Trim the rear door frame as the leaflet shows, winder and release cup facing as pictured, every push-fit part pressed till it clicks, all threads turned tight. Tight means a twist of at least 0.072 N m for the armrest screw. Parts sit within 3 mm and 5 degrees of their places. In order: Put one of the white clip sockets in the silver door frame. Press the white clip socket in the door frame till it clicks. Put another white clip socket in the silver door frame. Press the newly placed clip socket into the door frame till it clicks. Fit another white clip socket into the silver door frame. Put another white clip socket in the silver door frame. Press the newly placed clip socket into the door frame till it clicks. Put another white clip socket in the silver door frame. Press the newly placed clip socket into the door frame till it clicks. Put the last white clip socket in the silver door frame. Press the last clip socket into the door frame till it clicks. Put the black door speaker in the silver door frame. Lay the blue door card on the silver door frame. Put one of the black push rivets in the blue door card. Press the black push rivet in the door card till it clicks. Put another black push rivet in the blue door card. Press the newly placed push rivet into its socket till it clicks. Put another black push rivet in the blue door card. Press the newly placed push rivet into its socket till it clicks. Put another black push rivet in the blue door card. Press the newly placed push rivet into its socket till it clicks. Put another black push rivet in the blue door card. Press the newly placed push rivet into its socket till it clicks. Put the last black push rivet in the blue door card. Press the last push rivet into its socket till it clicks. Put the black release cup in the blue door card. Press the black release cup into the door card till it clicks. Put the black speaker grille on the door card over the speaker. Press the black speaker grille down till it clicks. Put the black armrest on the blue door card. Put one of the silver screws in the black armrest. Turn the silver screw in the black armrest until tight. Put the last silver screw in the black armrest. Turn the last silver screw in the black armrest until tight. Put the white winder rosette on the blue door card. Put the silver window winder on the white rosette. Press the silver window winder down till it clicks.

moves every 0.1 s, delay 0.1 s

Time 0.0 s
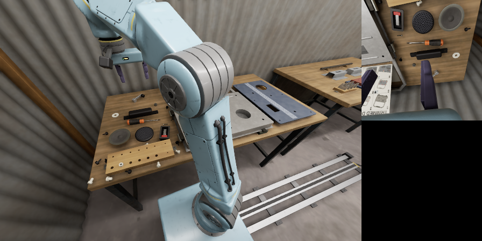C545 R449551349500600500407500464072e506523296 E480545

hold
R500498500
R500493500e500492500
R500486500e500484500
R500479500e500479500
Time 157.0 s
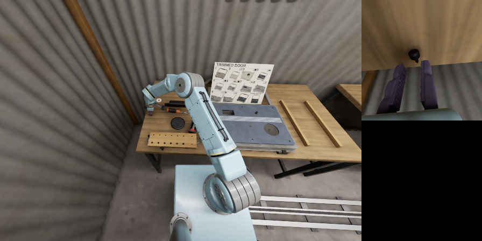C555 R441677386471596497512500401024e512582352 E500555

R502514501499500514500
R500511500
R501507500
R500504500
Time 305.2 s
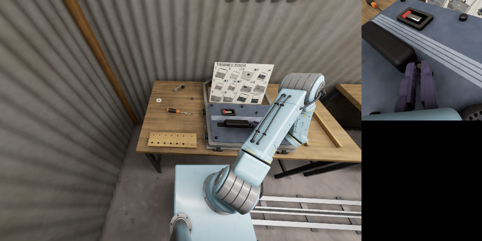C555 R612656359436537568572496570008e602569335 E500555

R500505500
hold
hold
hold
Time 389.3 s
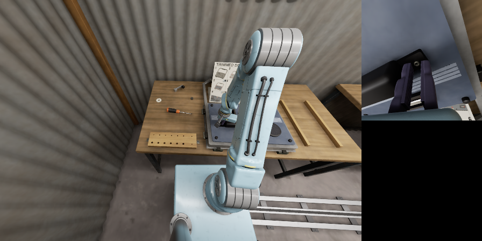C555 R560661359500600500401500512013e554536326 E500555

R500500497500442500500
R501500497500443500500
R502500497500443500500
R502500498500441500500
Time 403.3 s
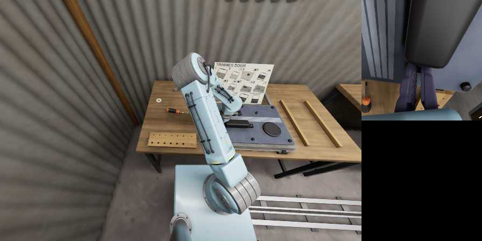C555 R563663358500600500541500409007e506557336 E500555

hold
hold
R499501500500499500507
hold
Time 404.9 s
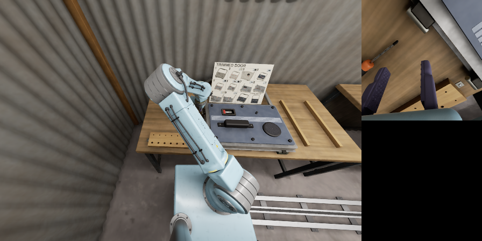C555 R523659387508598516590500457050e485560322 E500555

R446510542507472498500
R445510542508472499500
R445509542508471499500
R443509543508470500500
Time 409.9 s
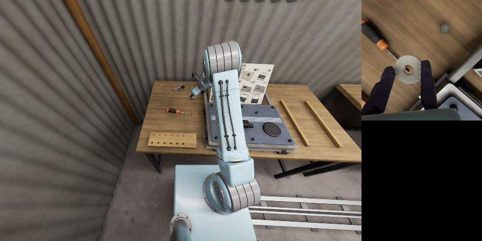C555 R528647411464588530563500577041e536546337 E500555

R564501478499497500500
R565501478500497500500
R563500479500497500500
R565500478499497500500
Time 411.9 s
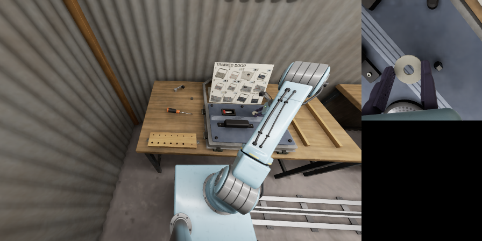C555 R624656382459588524551500586041e594559333 E500555

R509502509
R514503515
R517503517
R514503514500499499500
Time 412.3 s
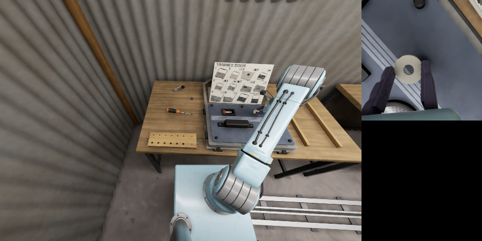C555 R629657387459588524551500586041e597565336 E500555

R509502510
R503502505
R501505501
R500507500
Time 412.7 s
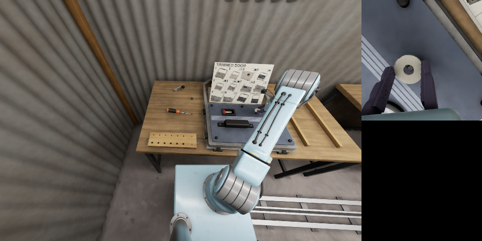C555 R632658390460589524550500586041e598568337 E500555

R500509500
R500511500
R500511500
R500509500
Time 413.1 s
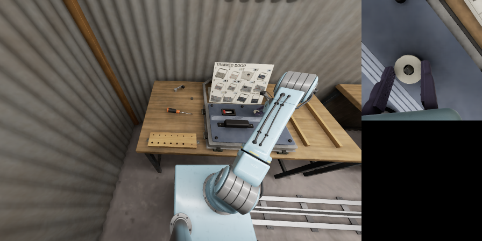C555 R632663390460589524550500586041e599571338 E500555

R500506500
hold
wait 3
R500501501500500500510
R501501501500500500503
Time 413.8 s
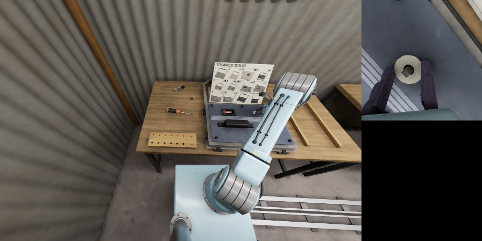C555 R632664390460588524550500586041e600571338 E500555

R501500502500500500510
hold
hold
hold
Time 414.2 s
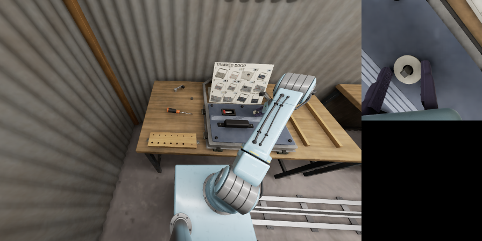C555 R632664390460588523550500586051e600572338 E500555

hold
hold
R500491500
R498481501
R487475505499494498500
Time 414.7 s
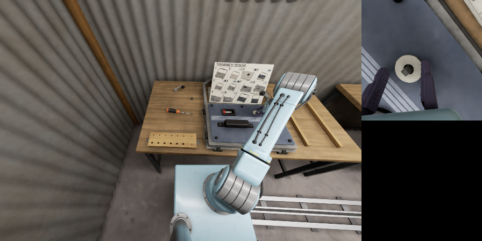C555 R631660391460588524551500586051e599569337 E500555

R473476511498487495500
R456481518497480492500
R445488522496474490485
R439494525496469487500
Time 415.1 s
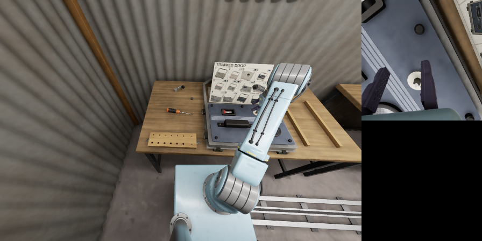C555 R614652397465593509524499597051e584562341 E500555

R442497525498467486482
R442498525500465485500
R441500527502463484500
R441500528505463485500
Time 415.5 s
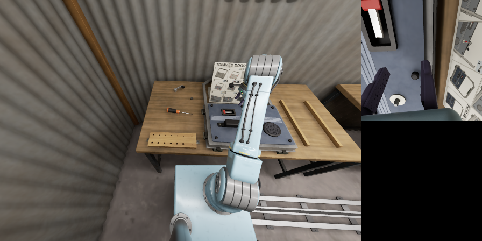C555 R588651407486599496471500596050e563560347 E500555

R441500529507462486500
R441500529509463486500
R439500529510463487500
R439500529512463490500
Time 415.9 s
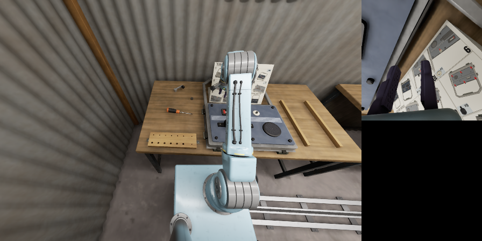C555 R561651419506600508423500564033e544558347 E500555

R440500530513463492500
R438499531515463493500
R437499531516463496500
R437500531516463498500
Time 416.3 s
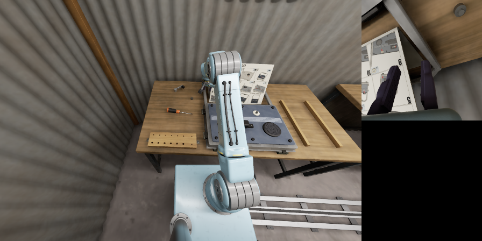C555 R537651430506595530402500520033e535558346 E500555

R439501530515465500500
R438505528515466503500
R441510527514469504500
R445517525512473505500
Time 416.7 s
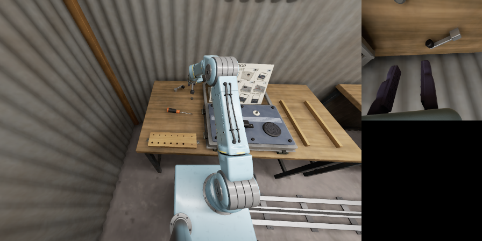C555 R506653443480585548408501461033e536567352 E500555

R448521523509476506500
R458523519507481505500
R470523515505487504500
R482520509503492504500
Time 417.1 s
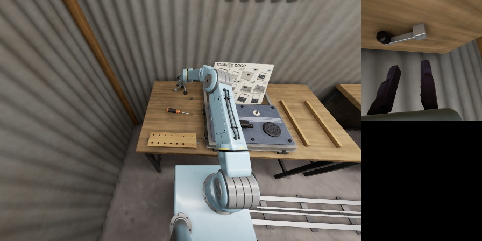C555 R487661450462579548422501437033e538582358 E500555

R494516504
R500508501501500501500
hold
R501501501
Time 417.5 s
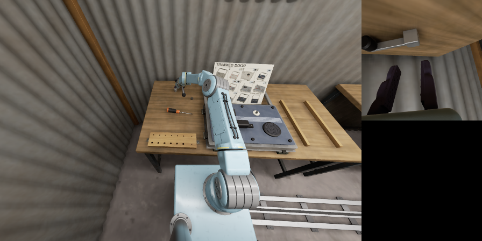C555 R484666452457577548426501433033e538592361 E500555

hold
hold
R498506502
R495513505
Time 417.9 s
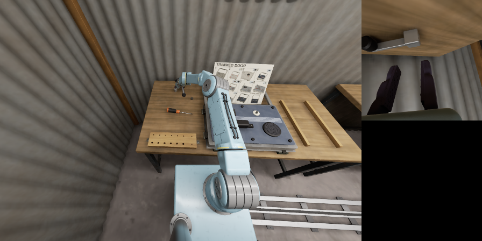C555 R484667452457576548425500433033e538592361 E500555

R492521508500501500500
R491524509500502500500
R494522506
R498517502
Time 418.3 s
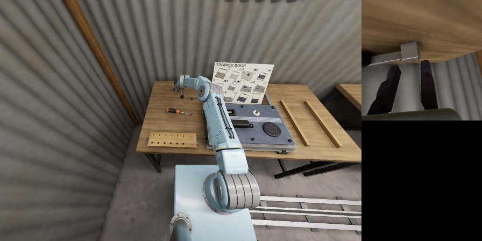C555 R481676455458577549424500435033e533602362 E500555

R501511500
R501507500
R500504500
hold
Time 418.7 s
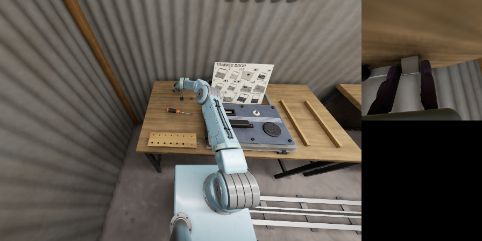C555 R480680455458577549424500435033e532607363 E500555

hold
R500500500500500500467
hold
hold
hold
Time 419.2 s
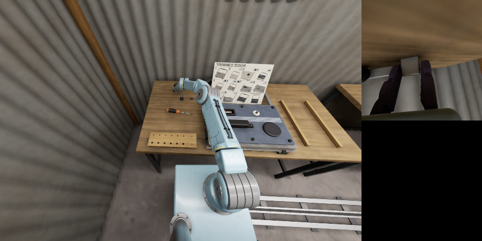C555 R480680455458577549424500435026e532607363 E500555

hold
hold
hold
hold
R500493500
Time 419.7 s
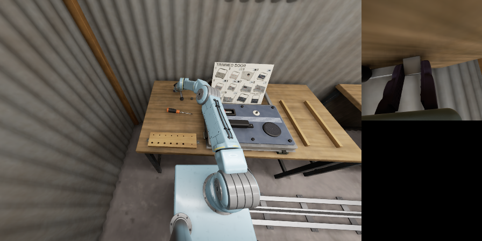C555 R480680455458577549424500435025e532607363 E500555

R501485499499500500500
R506477493497501498500
R513476483494503495500
R523480469489506491500
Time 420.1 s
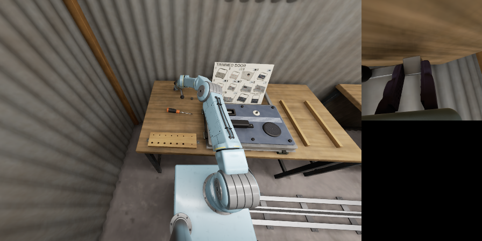C555 R483672452462580546423500436025e533596361 E500555

R533487457484509488500
R538489452480511487500
R539488452479511488500
R542486454478510488500
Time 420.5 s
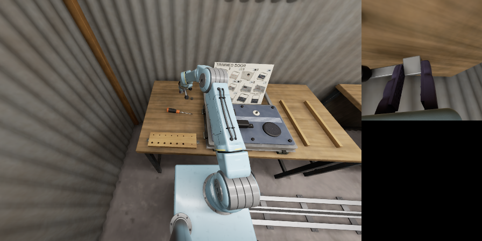C555 R500666433483595527414499450025e532574354 E500555

R543484456477510488500
R545481459475511489500
R546478461474512490500
R548476463474512491500
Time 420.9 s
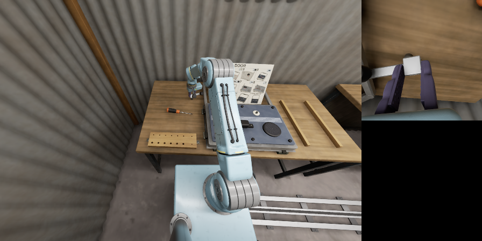C555 R517659417500600499407499463025e533566351 E500555

R547476464474511492500
R546478466474511494500
R547480468475511495500
R549486472478509496500
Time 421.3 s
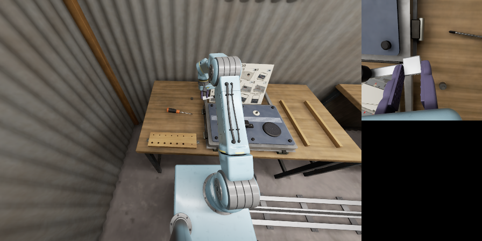C555 R538649403507592462402500480025e538564350 E500555

R550492477482507498500
R552499482486506499500
R553504485490504499500
R554506487491504499500
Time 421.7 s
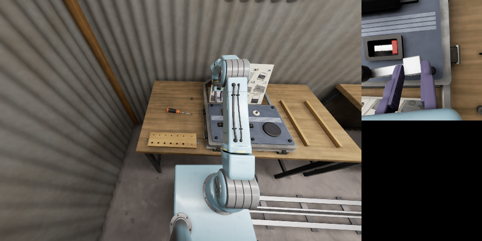C555 R563647393505579439400500491025e551569353 E500555

R554506488491504499500
R554506489491503500500
R554506488492503500500
R551506488492504500500
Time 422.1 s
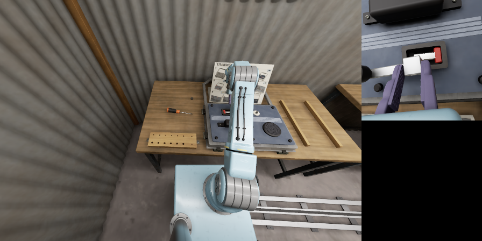C555 R584649390502572430400499496025e561575355 E500555

R547506489492503500500
R535505493494502500500
R523503495497502499500
R510500498499501499500
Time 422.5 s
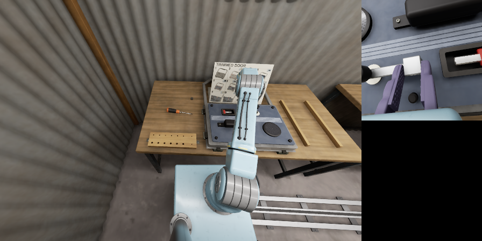C555 R603652386499565424400500501025e573586357 E500555

R503500499
R500500500
hold
B500499500
B500492500
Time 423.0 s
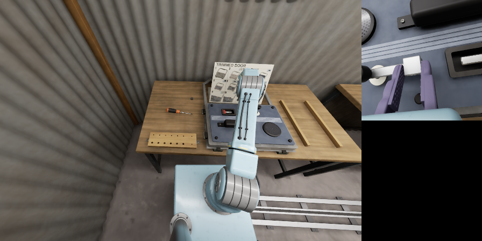C555 R603651386499565424400500501025e574587357 E500555

B499478500
B498463500
B498452500
B498448500
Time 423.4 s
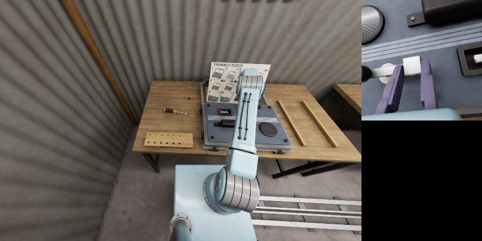C555 R603651386499565424400500501025e574587357 E500555

B498448500
B498454500
B498465500
B499479500
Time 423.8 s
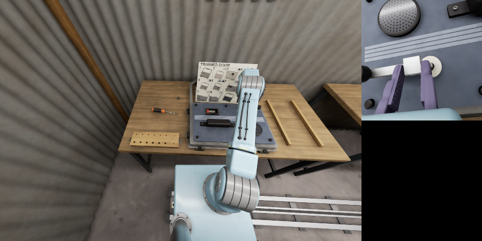C555 R603652386499565424400500502025e573587357 E500555

hold
hold
hold
hold
